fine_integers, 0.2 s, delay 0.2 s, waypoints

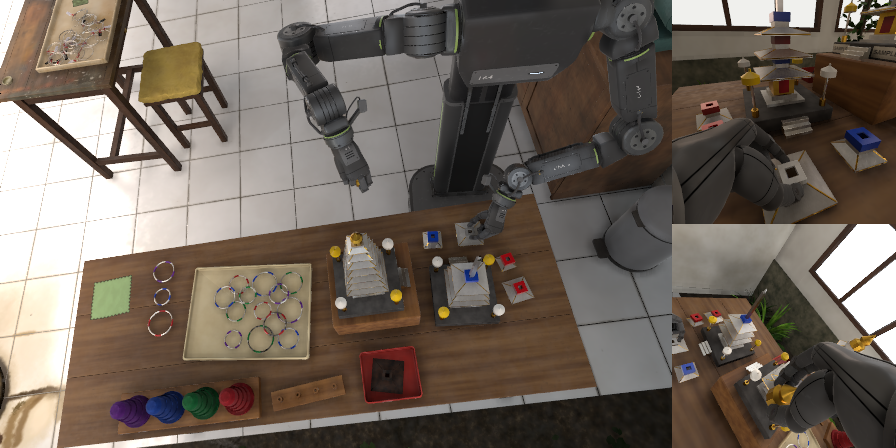R 372 -373 1172, 0 0 -100, 89 45 0, 18, tips 12 24 104, 19 54 105, 5 55 105, -9 36 47, -18 35 43. L 367 -75 823, 3 -64 -77, -100 -4 -1, 14, tips 13 -20 104, 13 -57 105, 6 -36 63, -8 -34 56, -17 -33 50. Base. Camera 892 -304 2073, -41 -13 -90, -1 99 -14
37189,-37269,117223,-16473,-26706,-3,1809,1207,2412,10400,1867,5420,10489,536,5542,10501,-887,3605,4656,-1834,3500,4274,36734,-7481,82266,18589,-17917,6784,1401,1272,-2017,10449,1253,-5708,10545,569,-3649,6272,-832,-3370,5575,-1742,-3251,4996,0,0,0

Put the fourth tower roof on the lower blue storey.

37210,-37252,117233,-16447,-26778,39,283,1270,3554,10086,1782,4848,10316,565,4855,10224,-907,3627,4625,-1784,3450,4314,36723,-7487,82241,18657,-17776,6762,0,1398,-3474,10073,1445,-4265,10128,572,-3656,5794,-827,-3366,5132,-1662,-3257,4643,-27,48,4
